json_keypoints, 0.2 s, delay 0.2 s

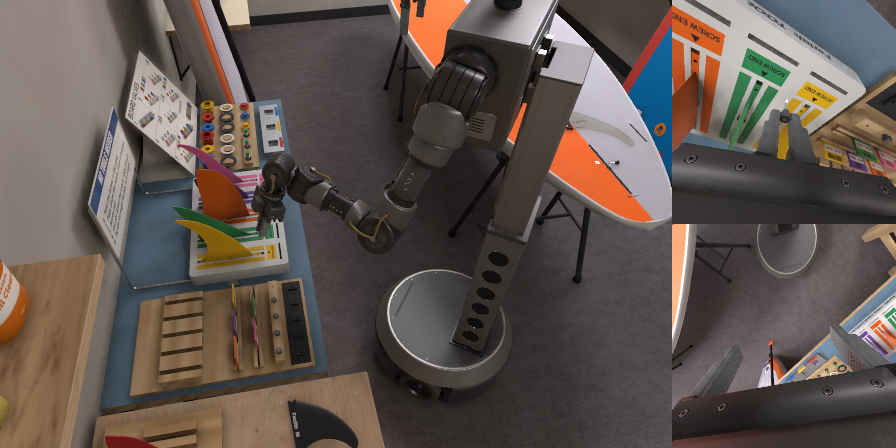R 302 -96 507, 0 0 -100, 0 100 0, 110. L 505 435 83, 20 29 -93, -81 59 1, 12. Base. Camera -126 1166 1105, 32 -60 -73, -89 -46 -1
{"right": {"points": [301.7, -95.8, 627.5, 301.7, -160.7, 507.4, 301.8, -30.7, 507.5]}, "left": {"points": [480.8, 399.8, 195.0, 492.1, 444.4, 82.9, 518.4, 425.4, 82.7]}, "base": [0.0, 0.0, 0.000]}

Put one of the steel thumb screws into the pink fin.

{"right": {"points": [302.0, -95.9, 627.4, 301.9, -160.8, 507.3, 302.0, -30.8, 507.5]}, "left": {"points": [550.4, 318.6, 194.2, 567.2, 358.8, 81.9, 583.4, 347.0, 81.9]}, "base": [-0.2, 0.0, 0.000]}
